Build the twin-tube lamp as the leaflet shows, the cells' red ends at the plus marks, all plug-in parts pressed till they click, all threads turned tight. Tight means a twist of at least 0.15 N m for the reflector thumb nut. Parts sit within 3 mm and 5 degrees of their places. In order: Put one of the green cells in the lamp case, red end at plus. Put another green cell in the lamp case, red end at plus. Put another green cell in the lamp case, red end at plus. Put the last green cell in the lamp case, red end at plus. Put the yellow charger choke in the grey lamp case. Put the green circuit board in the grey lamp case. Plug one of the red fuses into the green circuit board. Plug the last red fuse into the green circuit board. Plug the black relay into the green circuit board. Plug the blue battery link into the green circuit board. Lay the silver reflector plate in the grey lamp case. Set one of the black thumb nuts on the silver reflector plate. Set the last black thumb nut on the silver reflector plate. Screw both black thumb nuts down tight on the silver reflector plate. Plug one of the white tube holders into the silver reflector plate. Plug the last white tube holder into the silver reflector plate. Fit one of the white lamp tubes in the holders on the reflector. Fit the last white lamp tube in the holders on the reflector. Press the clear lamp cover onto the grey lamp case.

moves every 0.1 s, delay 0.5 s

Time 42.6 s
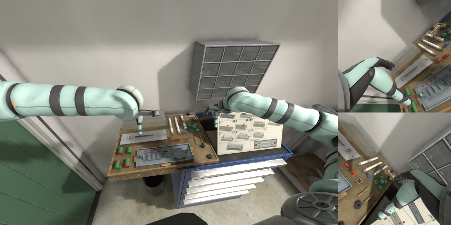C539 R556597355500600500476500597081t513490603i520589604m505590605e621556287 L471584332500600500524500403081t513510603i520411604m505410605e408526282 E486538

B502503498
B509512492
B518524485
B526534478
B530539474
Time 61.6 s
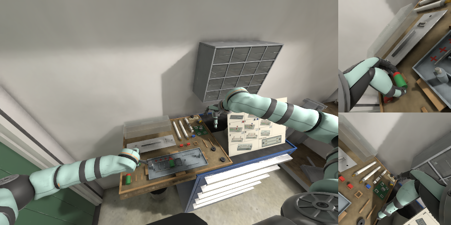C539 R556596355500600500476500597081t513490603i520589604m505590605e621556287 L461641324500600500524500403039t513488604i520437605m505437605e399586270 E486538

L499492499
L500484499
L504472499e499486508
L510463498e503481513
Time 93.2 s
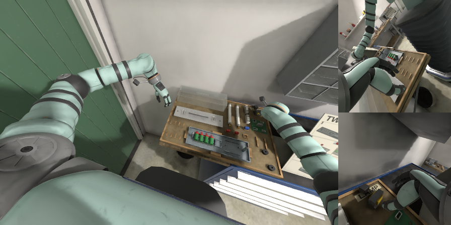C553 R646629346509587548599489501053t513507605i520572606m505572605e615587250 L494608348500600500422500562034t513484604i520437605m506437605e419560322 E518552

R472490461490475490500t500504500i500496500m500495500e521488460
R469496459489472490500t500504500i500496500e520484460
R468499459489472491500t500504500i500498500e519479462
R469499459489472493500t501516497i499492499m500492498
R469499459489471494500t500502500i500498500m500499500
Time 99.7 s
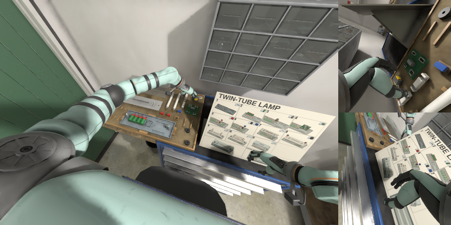C553 R591622274500600500471500596037t513515604i520564606m505564605e635540200 L536623376512593535403504522053t513493604i520428605m506428605e451574324 E518552

L500502501
L499500499
hold
hold
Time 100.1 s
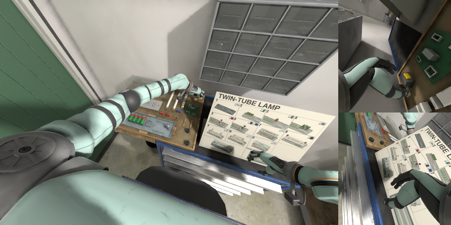C553 R591622274500600500471500596037t513515604i520564606m505564605e634540200 L547628383515588545401511512053t513493604i520428605m506428605e464577321 E518552

hold
hold
hold
hold
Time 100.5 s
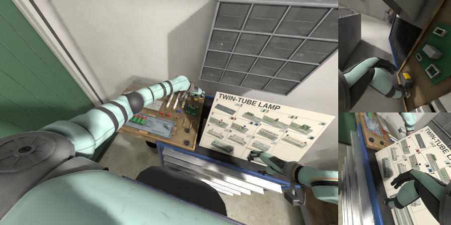C553 R591622274500600500471500596037t513515604i520564606m505564605e635540200 L548629384515588546401511512053t513493604i520428605m506428605e466578320 E518552

hold
L498498499
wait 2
L498504498500499500500t500496500i500503500m500503500
L498510498t500495500i500505500m500505500
L499510498t500498500i500501500m500501500
L499506498t500494500i500502500m500502500
L499502499t500498500i500502500m500502500
Lt500496500i500503500
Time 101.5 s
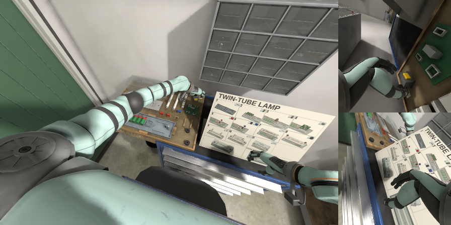C553 R591622274500600500471500596037t513515604i520564606m505564605e635540200 L548630384515588546401511511053t513493604i520428605m506428605e466578320 E518552

Lt500501500
hold
Lt500498500i500503500m500503500
Lt500496500i500505500m500505500
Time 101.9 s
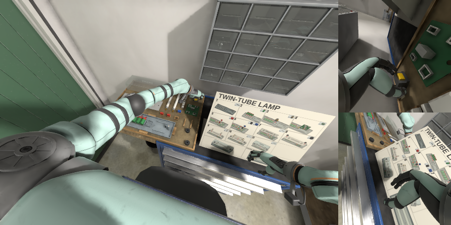C553 R591622274500600500471500596037t513515604i520564606m505564605e635540200 L548634383515588546401511511044t513488604i520431605m506431605e468580319 E518552

Lt500495500i500505500m500505500
Lt500496500i500505500m500505500
Lt500499500i500501500m500502500
Lt500495499i500502499m500502499
Lt501488498i499505499m500504499
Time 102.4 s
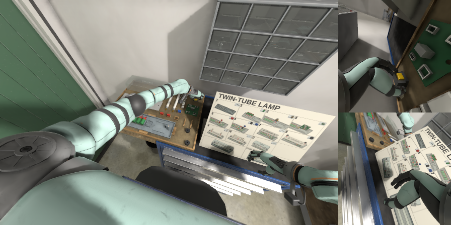C553 R591622274500600500471500596037t513515604i520564606m505564605e635540200 L548634383515588546401511511038t513486604i520436605m505436605e468580319 E518552

Lt501483497i499508499m500507498
hold
Lt501484496i499509498m499509497
Lm499509498
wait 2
L498492499
L497484498500499500500
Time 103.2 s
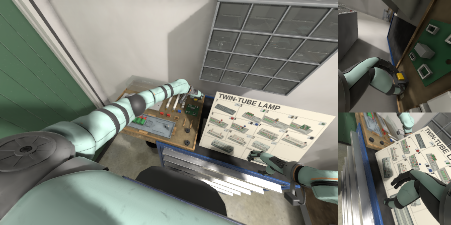C553 R591622274500600500471500596037t513515604i520564606m505564605e635540200 L548634383515588546401511511031t513482605i520439605m506438605e468580319 E518552

L489473493499496500500e471488512
L479467486497491500500e455485514
L467477477495485500500
L458490471495480499500
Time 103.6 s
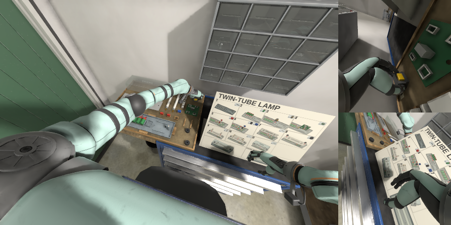C553 R591622274500600500471500596037t513515604i520564606m505564605e634540200 L548633383515588546401511511031t513483604i520439605m505439605e467579319 E518552

L455496469495478499500
L455498470496477500500
L455498471497477501500
L455498471498476501500
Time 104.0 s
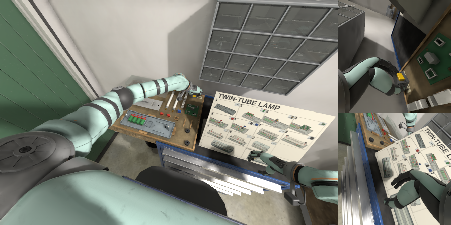C553 R591622274500600500471500596037t513515604i520564606m505564605e634540200 L539623378508589544401510496031t513483604i520439605m505439605e449575324 E518552

L456499471499476501500
L455499471499476502500
L454499470500476503500
L455499470501477503500
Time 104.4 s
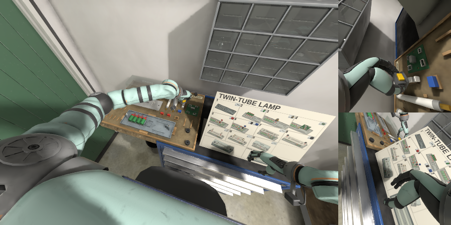C553 R591622274500600500471500596037t513515604i520564606m505564605e635540200 L520622365494592540408510463031t513483604i520439605m505439605e430581319 E518552

L455499470503477503500
L456501471503477504500
L458506472503478504500
L463511475504481504500
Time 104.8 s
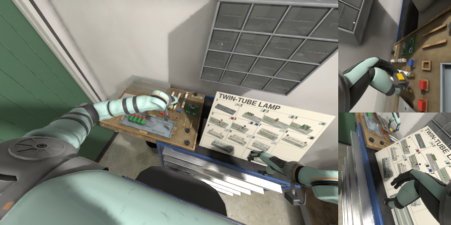C553 R591622274500600500471500596037t513515604i520564606m505564605e635540200 L500622352479592534427508432031t513483604i520439605m505439605e418588310 E518552

L475515483503487504500
L488516492501494503500
L495512497
L498505499500499500500
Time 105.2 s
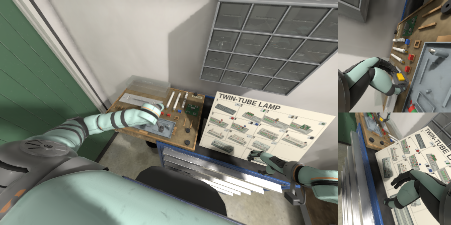C552 R591622274500600500471500596037t513515604i520564606m505564605e635540201 L481623339466590528453510412031t513483604i520439605m505439605e411596298 E518552

L499501500500499500500
hold
Lt500483496
hold
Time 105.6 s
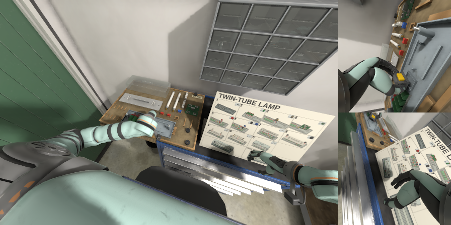C552 R591622274500600500471500596037t513515604i520564606m505564605e635540201 L474629335460588527463511408031t513483604i520439605m505439605e409600291 E518552

hold
hold
L500499499
L501499500
hold
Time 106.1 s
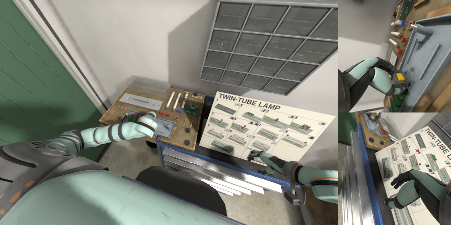C552 R591622274500600500471500596037t513515604i520564606m505564605e635540201 L473630335459588526464511407031t513483604i520439605m505439605e409601291 E518552

hold
hold
L500500498499499500500
L502501498498499501500
hold
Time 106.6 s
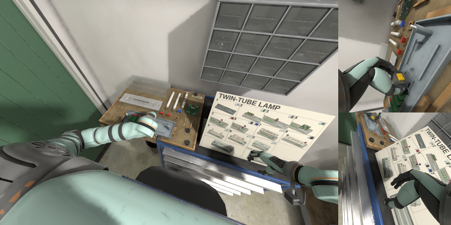C552 R591622274500600500471500596037t513515604i520564606m505564605e635540201 L474630335459588526464511407031t513483604i520439605m505439605e410601291 E518552

L500499499
L499500499
L499502499
L499504499
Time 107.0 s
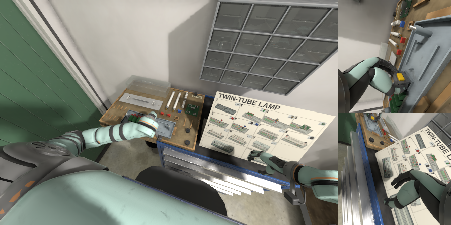C552 R591622274500600500471500596037t513515604i520564606m505564605e635540201 L474631335458588524464509407031t513483604i520439605m505439605e411602291 E518552

L499504499
L500503499
L500502499500500500500
hold
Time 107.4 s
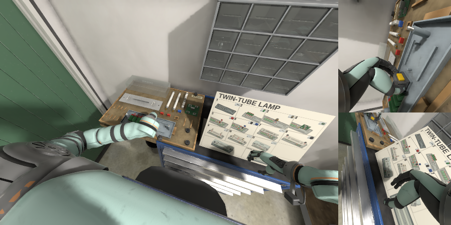C552 R591622274500600500471500596037t513515604i520564606m505564605e635540201 L474632335458588524464509407031t513483604i519440605m505439605e411602290 E518552

hold
hold
L500497499
L500494499
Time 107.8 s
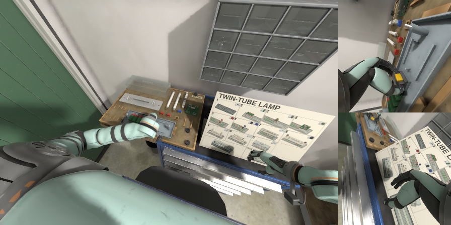C552 R591622274500600500471500596037t513515604i520564606m505564605e635540201 L474633335458587524465509407031t511483604i519439605m505439605e411602290 E518552

L500493499e501499502
L500493499e501498503
hold
Lt503483496m500508497
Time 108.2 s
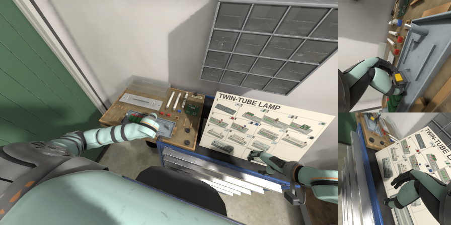C552 R591622274500600500471500596037t513515604i520564606m505564605e635540201 L474632335458588524465509407031t511483604i519439605m505439605e411602290 E518552

hold
hold
hold
L500499500501499503500
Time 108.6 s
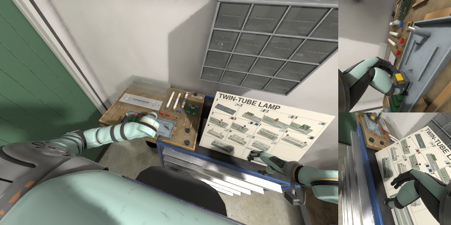C552 R591622274500600500471500596037t513515604i520564606m505564605e635540201 L474631335458588524464509407031t512483604i520439605m505439605e411602291 E518552

L500499499501499506500
L500499499501499507500
L500499499502499506500
L500499499502499506500
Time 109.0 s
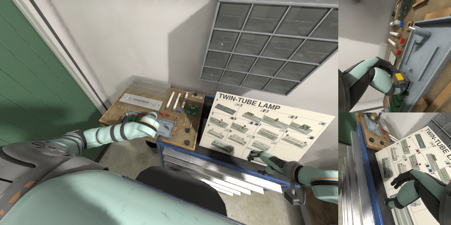C552 R591622274500600500471500596037t513515604i520564606m505564605e635540201 L474631335458588524464509407031t513483604i520439605m505440605e411602291 E518552

L500499499501499507500
L500499499501499505500
L500499499501500502500t500483496i500508499
hold
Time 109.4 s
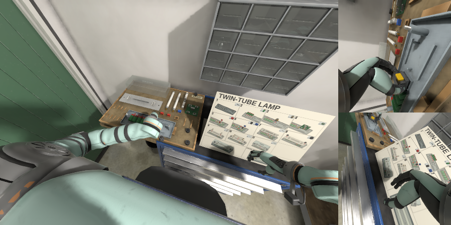C552 R591622274500600500471500596037t513515604i520564606m505564605e635540201 L474631335450583525465508407031t514483604i520439605m505440605e415605290 E518552

hold
hold
hold
hold
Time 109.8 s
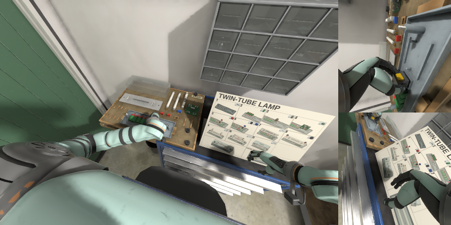C552 R591622274500600500471500596037t513515604i520564606m505564605e635540201 L475631334444578526466507406031t514483604i520439605m505440605e418607290 E518552

L498499499498501500500
L498499499496502499500
L498500499496501499500
L499502500
L499504500500500500500
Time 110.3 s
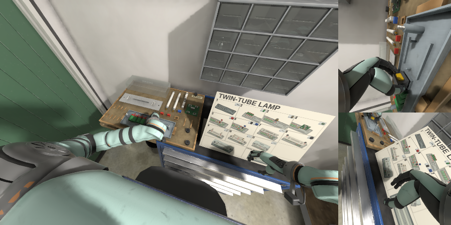C552 R591622274500600500471500596037t513515604i520564606m505564605e635540201 L475631334444578526465507406031t513483604i520439605m505440605e418607290 E518552

L499503499
L499502499
L499502499
hold
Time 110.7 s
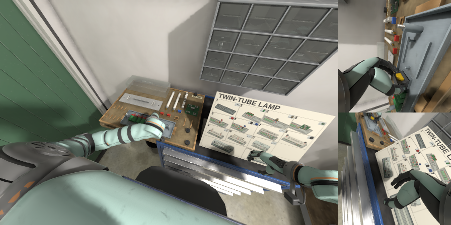C552 R591622274500600500471500596037t513515604i520564606m505564605e635540201 L474632334445580523464502407031t513483604i521439605m505439605e417606290 E518552

hold
hold
Lt502488498i499507499m500507498
Lt500496500i500502500m500502500
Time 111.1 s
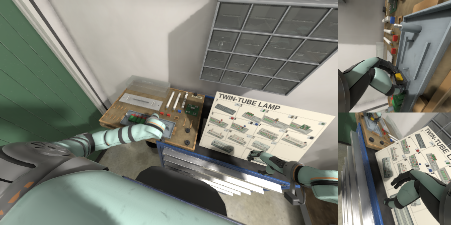C552 R591622274500600500471500596037t513515604i520564606m505564605e635540201 L474633335445580524464503407031t512483604i520439606m505439605e417606290 E518552

Lt500501500i500499500m500499500
Li500499500m500498500
Lt500501500i500498500m500498500
L499498499t500502500i500498500m500497500
Lt500505500i500493500m500495500
